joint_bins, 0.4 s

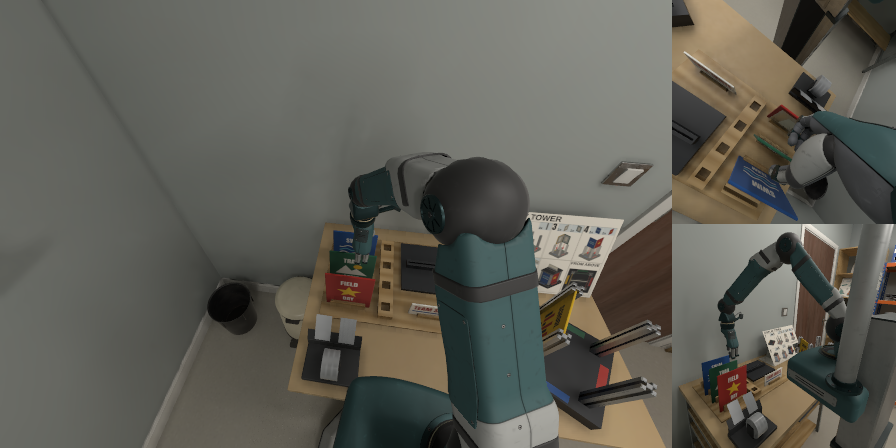R joints -33 34 101 45 -148, 509 259 271, 60 2 -80, -80 -2 -60, 21, tips 15 34 124, 23 69 92, 5 72 98. Torso joints 789. Base. Head 18 50. Camera 13 197 937, 61 20 -77, 30 -95 0

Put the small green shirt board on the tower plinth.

120 147 115 123 117 57 128 128 128 128 128 128 128 128 128 128 128 128 128 128 128
